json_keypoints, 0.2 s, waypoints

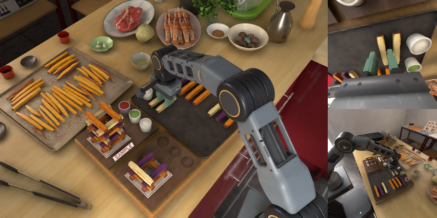R 553 -246 91, 0 1 -100, 97 -26 0, 26. Camera 196 384 930, 31 -54 -78, -87 -49 -1
{"arm": {"points": [552.2, -247.8, 211.0, 530.3, -240.2, 91.0, 575.1, -252.3, 91.0]}}

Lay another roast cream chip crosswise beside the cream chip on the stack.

{"arm": {"points": [552.7, -248.6, 206.3, 530.8, -242.4, 86.2, 575.7, -254.1, 86.4]}}
